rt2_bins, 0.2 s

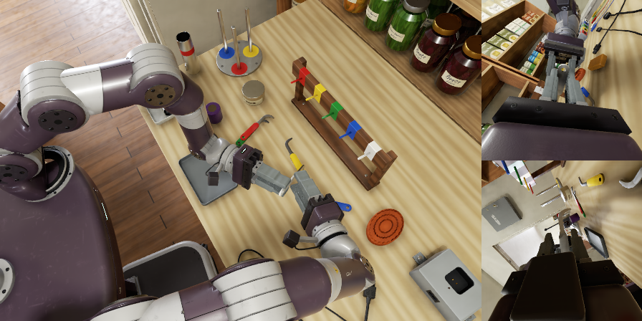R 565 -14 134, 3 98 -21, -24 -19 -95, 35. L 525 -7 141, 58 -82 4, -24 -21 -95, 19. Camera 398 -247 831, 8 44 -89, 92 -38 -10

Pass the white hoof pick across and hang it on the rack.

0 128 113 134 127 127 126 159 131 127 128 119 135 135 255
